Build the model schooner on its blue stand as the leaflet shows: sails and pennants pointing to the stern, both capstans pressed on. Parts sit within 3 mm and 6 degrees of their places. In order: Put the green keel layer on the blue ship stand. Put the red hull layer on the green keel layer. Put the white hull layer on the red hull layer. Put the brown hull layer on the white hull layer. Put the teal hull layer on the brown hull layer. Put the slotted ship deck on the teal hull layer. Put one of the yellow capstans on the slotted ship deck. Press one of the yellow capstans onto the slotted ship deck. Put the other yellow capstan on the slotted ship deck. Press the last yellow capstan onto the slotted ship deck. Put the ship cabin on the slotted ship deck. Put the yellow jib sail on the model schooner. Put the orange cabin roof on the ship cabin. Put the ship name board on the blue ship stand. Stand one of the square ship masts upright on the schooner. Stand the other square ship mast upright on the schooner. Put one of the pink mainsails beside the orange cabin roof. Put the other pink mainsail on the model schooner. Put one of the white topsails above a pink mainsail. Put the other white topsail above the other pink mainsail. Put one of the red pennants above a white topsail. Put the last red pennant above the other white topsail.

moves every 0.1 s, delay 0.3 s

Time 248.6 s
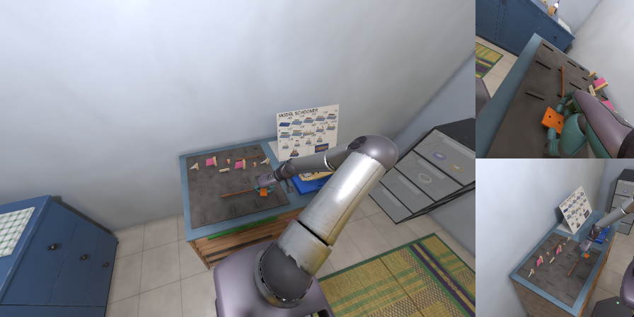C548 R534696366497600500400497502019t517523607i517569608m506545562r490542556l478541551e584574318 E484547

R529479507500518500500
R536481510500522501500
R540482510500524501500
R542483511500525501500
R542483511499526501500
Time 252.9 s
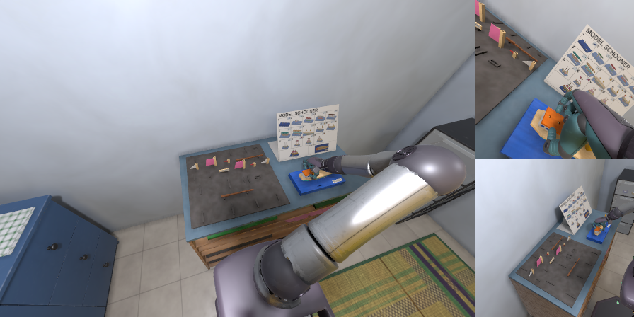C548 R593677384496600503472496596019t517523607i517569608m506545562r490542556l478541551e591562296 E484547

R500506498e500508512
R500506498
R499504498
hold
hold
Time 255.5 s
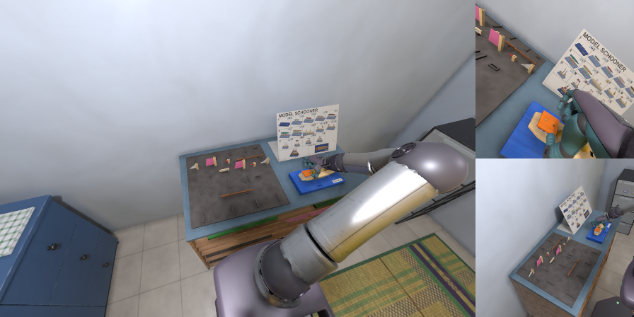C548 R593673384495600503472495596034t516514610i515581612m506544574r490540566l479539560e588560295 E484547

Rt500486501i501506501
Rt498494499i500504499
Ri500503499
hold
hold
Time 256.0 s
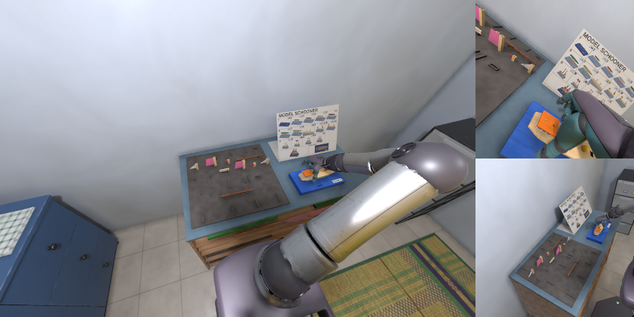C548 R593673384495600503472495596070t517489623i515603625m506544574r490540566l479539560e588560295 E484547

R491496499500503500500t500511501i500489501
R481492501500508500500
R465486504499513500500t500513501i500488501
R453483506499518500500t500505501i500495501
R444482507499522500500t500504500i500496500
R441483507499524499500t500503500i500497500
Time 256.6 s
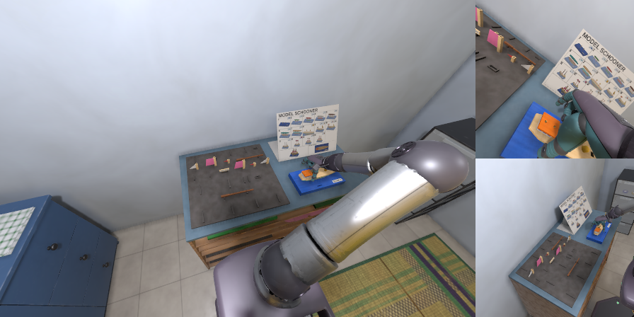C548 R590672384495600503476496597056t515498624i515594625m506544574r490540566l479539560e585557295 E484547

R441485506499524499500t500507500i500493500m500500498r500500498l500500498
R441488506499524499500t499500500i500499500m500499500r500500501l501500500
R443491506500523500500t500499500i500502500m500500501r500500501e418481532
R445493505500522500500m500500501r500500501l500500501e414487531
R446494506500522499500e415492527
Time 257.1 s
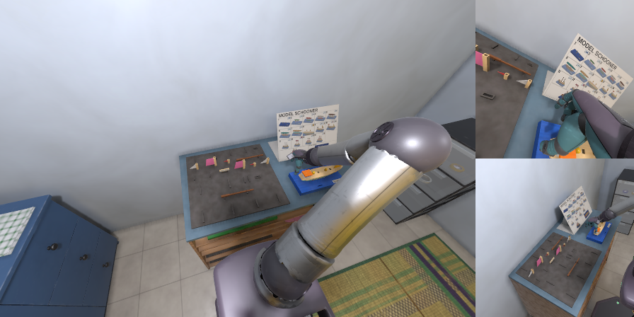C548 R569665388496600503506498600044t515506625i515586626m506544573r490540565l478539559e566545300 E484547

R444494508500523499500e425498524
R441497508500524499500
R437502507499524499500
R437506505498524499500
R437508506498524500500
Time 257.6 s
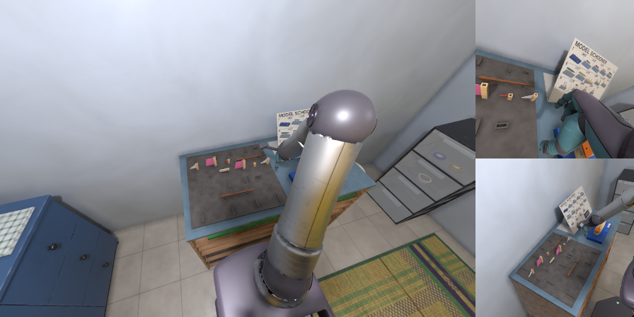C548 R548661392498600504537497593047t515504625i515589626m506544574r490540566l478539560e537540306 E484547

R438509507499524500500
R438511507499524500500
R438513508499524500500
R439515508499525500500
R439518508499525500500
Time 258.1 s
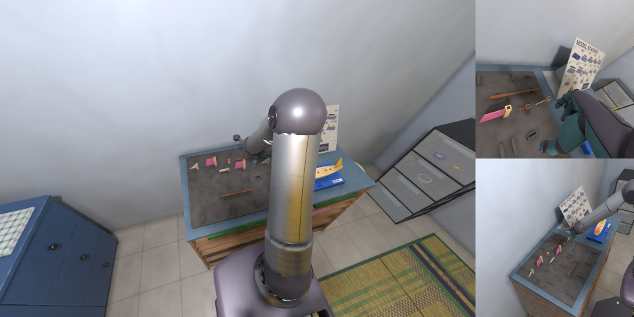C548 R523663396500600503565498576047t515504625i515589626m506544574r490540566l478539560e525545314 E484547

R440520508499525499500
R440523508499524499500e454554536
R440525508499524499500
R447529507500521500500
R458532505500517500500
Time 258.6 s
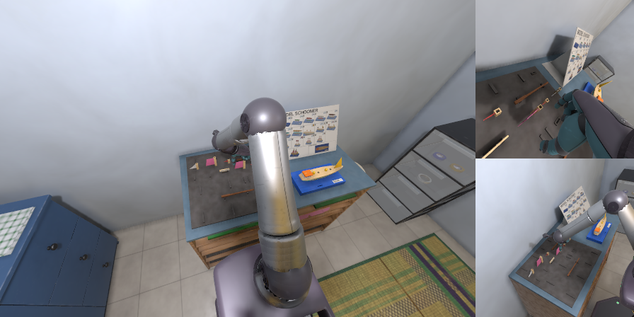C548 R499669399501600501586499550047t515504625i515589626m506544574r490540566l478539560e511558326 E484547

R473531503500512500500
R486526501
R495519500
R500513499
R501508499
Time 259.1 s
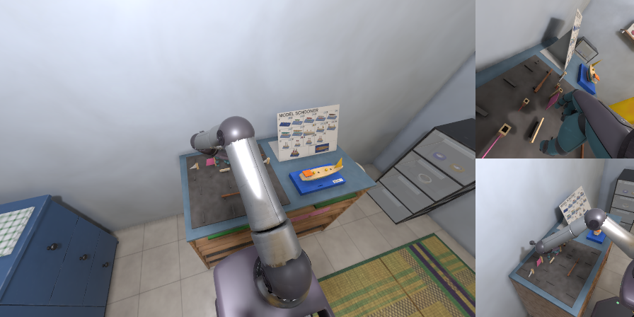C548 R482680402502600500596498527047t515504625i515589626m506544574r490540566l478539560e498575334 E484547

R501505499
hold
hold
hold
R502502499
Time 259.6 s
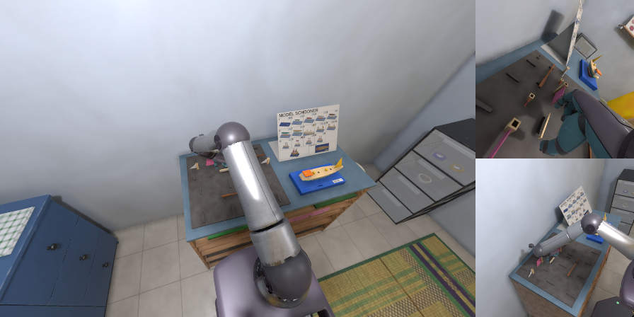C548 R480685402502600500597498526047t515504625i515589626m506544574r490540566l478539560e497577335 E484547

R503507499
R504514499501500501500
R504518499
R503519498
R502515498
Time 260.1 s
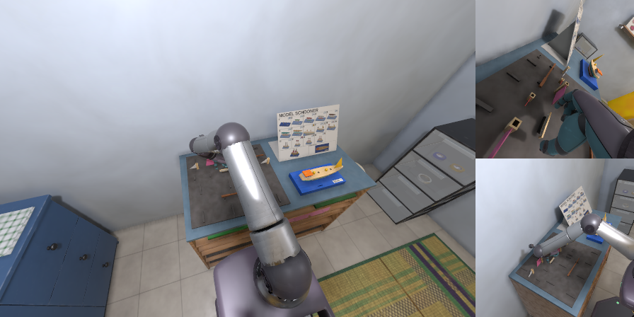C548 R481687402502600500597498526047t515504625i515589626m506544574r490540566l478539560e497578336 E484547

R502512499
hold
hold
hold
hold
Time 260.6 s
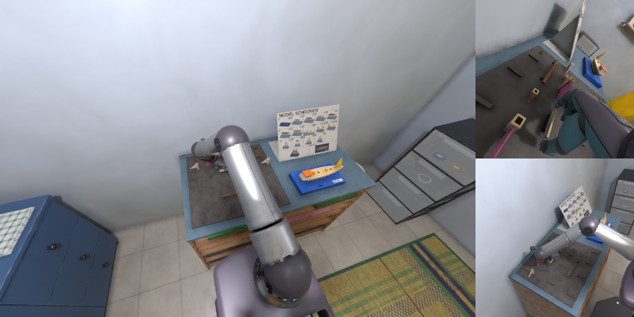C548 R481692402501600501597499526047t515504625i515589626m506544574r490540566l478539560e497582337 E484547

Rt500510500i500490500
Rt500502500i500497500
R501500499t500501500i500498500
Rt500502500i500496500
Rt500502500i500497500
Ri500496500
hold
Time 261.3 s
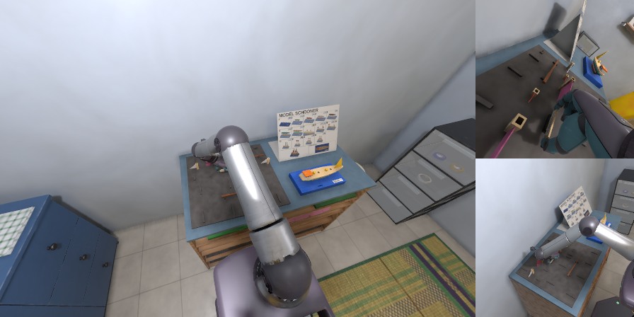C548 R481693402501600501597499526041t515508625i515585626m506544574r490540566l478539560e497582337 E484547

Rt500506499i501493499m500500498r500500498l501500499
Rt500512499i501488499m500500497r500500497l501500497
Rt500513499i501487499m500500497r500500497
Rt501515499i501484498m500500497r500500497l501500497
Rm500500497r500500497l501500497
Rm500500497r500500497
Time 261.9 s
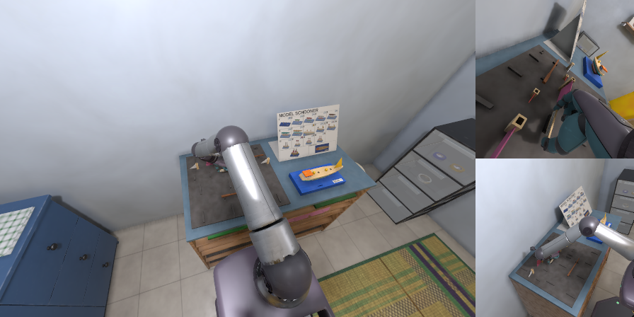C548 R481693402501600501597499526037t515510624i515581625m506544572r490540564l479539558e497582337 E484547

Rt501515498m500500497r500500497l500500498
hold
Rm500500497r500501497l500501498
hold
Ri501485498m500500497
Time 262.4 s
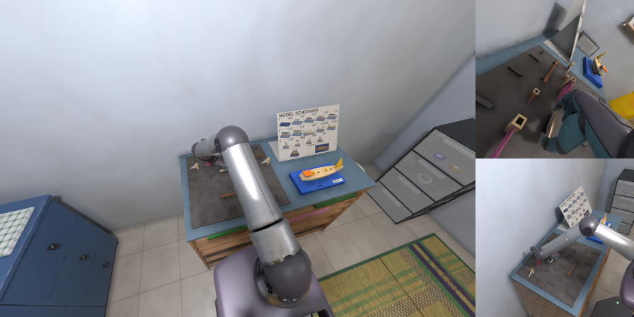C548 R481693402501600501597499526036t515511624i515580625m506544567r490540559l479539554e497582337 E484547

R501499499t501514499m500501498r499501499l500501499
R501495499
R501491499
R501486498t500513499i501486498r500501499l500501499
R504482496m500500499
R510479492r500502499e503491497
